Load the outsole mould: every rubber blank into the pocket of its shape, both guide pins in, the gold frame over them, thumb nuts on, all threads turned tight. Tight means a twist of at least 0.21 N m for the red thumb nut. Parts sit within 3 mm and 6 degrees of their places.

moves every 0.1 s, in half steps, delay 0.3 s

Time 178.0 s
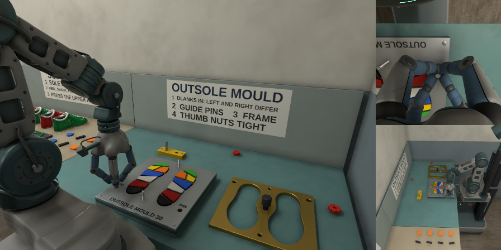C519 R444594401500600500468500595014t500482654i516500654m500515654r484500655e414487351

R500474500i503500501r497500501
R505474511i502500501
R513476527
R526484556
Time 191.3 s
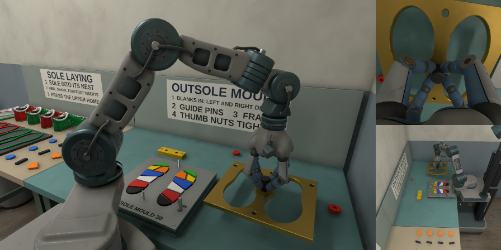C519 R550584384500600500467500594019t500481654i518500654m500518654r481500655e483498376

R452488515500560500500
R452492515500560500500
R452492515500558500500
R452494515500558500500
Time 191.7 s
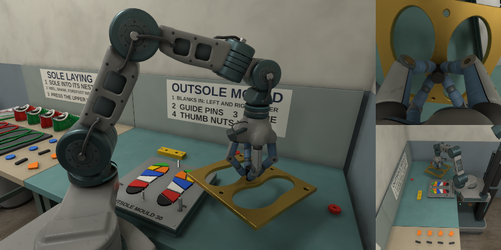C519 R540579387500600500509500600019t500480654i518500654m500518654r481500655e473494377

R452492515501560502500
R451492518501560502500
R451492518500558500500
R452494515500558500500
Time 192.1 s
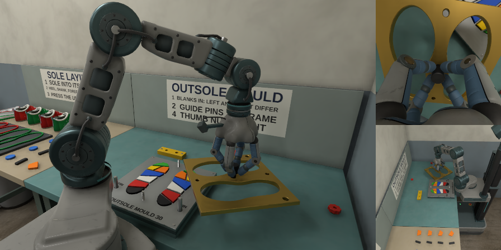C519 R530579391500600500551500586019t500480654i518500654m500518654r481500655e464492377

R452492515500560500500
R452492515500560500500
R452492515500560500500
R452492515501558502500
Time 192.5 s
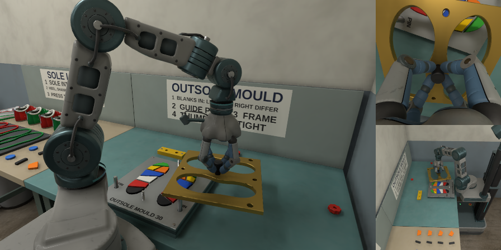C519 R520579395500600500583500556019t500480654i518500654m500518654r481500655e455490376

R453492517501558502500
R453494517500560500500
R452492515500560500500
R452492515500560500500
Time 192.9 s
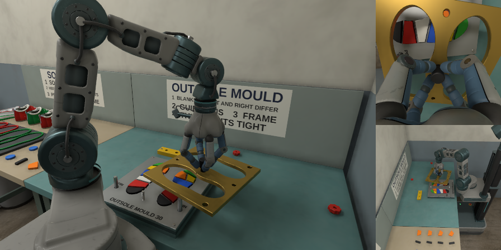C519 R509579398500600500599500516019t500480654i518500654m500518654r481500655e447488374

R452492515500558500500
R453492517500558500500
R453492517500560500500
R452494515501560502500
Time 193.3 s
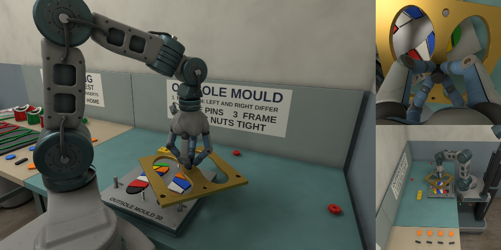C519 R499579402500600500596500472019t500480654i518500654m500518654r481500655e440487372

R452494515501560502500
R452492515500558500500
R457494516500556500500m499464472r539500469
R466498511500544500500m499464472
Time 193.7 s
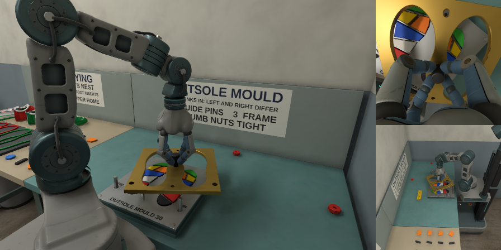C519 R489579405500600500575500433019t500480654i518500654m500518654r481500655e433487370

R477500508500528500500m499464472
R488498503500514500500m499464473
Rm499464473
Rm499464472
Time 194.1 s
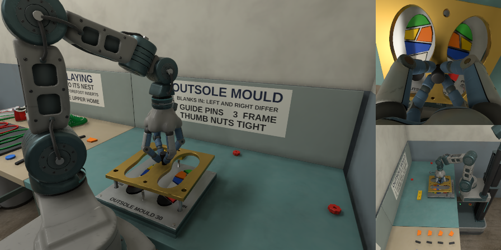C519 R480580408500600500546500411019t500480654i518500654m500518654r481500655e428487367

Rm499464472
Rm499464472
R501496497m499464473
R501500497500498500500m498464473
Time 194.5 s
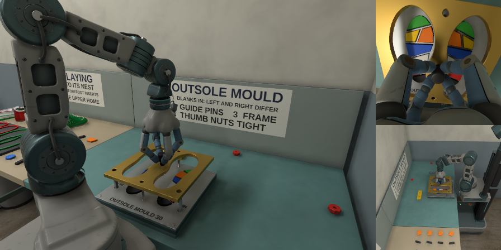C519 R479580409500600500543500410019t500480654i518500654m500518654r481500655e428487367

R501504497m498464472
R499504498m498464472
R499506498m498464472
R499508498m498464472
R500512500m498464472
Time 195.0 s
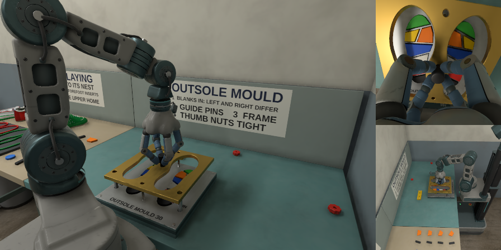C519 R480582409500600500543500410019t500481654i518500654m500518654r481500655e428487367

R500512500i465500474m498464473
Rm498464473
R499496498m498464472
Rm498464472
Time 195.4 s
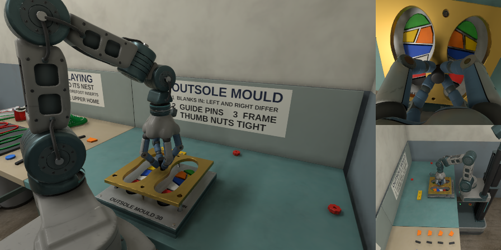C519 R480585409500600500544500410019t500480654i518500654m500518654r481500655e430487368

Rm498464472
R500494500m498464472
R500502500m498464472
R500510500m498464472
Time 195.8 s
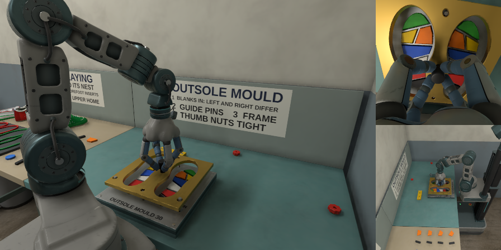C519 R479587408500600500544500410019t500481654i518500654m500518654r481500655e430487368

R502514499m498464472
R502514499m498464472
R499510498m498464473
R499506498m498464473
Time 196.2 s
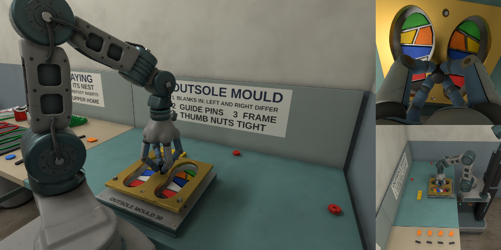C519 R479588408500600500544500410019t500481654i518500654m500518654r481500655e431487369

R499500498m498464472
R500498500m498464472
Rm498464472
Rm498464473
